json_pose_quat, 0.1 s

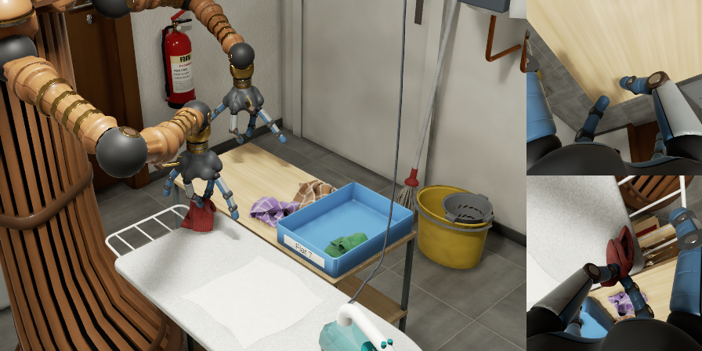R 452 -11 978, -3 1 -100, 14 99 0, 2, tips 0 2 175, 116 0 177, -1 23 175, -116 0 177. L 417 412 979, 0 0 -100, -15 -99 0, 34, tips 0 27 179, 146 0 157, 0 -27 179, -146 0 158. Base. Camera 1269 -1575 2124, -32 80 -52, 93 36 -2
{"right": {"position": [0.452, -0.011, 0.978], "rotation": [0.016, -0.072, -0.997, -0.003], "gripper": 0.002, "thumb": [0.000, 0.002, 0.175], "index": [0.116, 0.000, 0.177], "middle": [-0.001, 0.023, 0.175], "ring": [-0.116, 0.000, 0.177]}, "left": {"position": [0.417, 0.412, 0.979], "rotation": [0.001, -0.997, 0.077, 0.001], "gripper": 0.034, "thumb": [0.000, 0.027, 0.179], "index": [0.146, 0.000, 0.157], "middle": [0.000, -0.027, 0.179], "ring": [-0.146, 0.000, 0.158]}, "base": [0.000, 0.000, 0.000]}

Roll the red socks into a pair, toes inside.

{"right": {"position": [0.454, -0.010, 0.981], "rotation": [0.017, -0.073, -0.997, -0.003], "gripper": 0.000, "thumb": [0.000, 0.019, 0.162], "middle": [0.000, -0.001, 0.160], "ring": [-0.115, 0.000, 0.177]}, "left": {"rotation": [0.002, -0.997, 0.077, 0.000], "ring": [-0.146, 0.000, 0.157]}}
